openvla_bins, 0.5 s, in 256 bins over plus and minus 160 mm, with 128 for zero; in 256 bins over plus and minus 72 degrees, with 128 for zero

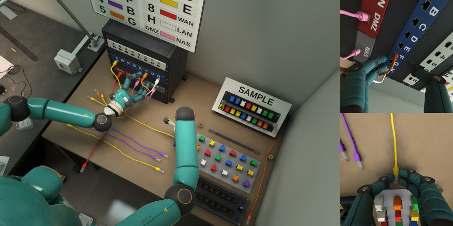R 45 114 1210, -4 44 90, 44 -80 41, 7, tips 0 -13 145, 12 12 146, -12 11 147. L -113 -133 1132, 59 -71 37, -32 -64 -70, 42, tips 0 30 145, 12 -29 147, -12 -29 147. Base. Camera 1171, 3 -43 -90

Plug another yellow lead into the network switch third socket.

72 93 81 129 115 101 0 128 128 128 128 128 128 128 128 128 110 139 125 153 82 150 86 128 128 128 128 128 128 128 128 128 128 128 128
